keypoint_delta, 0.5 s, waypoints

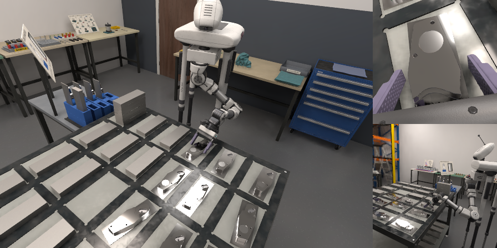R 122 801 901, -49 71 -51, -72 0 69, 91. Base. Camera 820, 4 58 81, 100 -6 0

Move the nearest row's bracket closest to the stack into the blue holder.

R499500500471500528531500471 B500500500
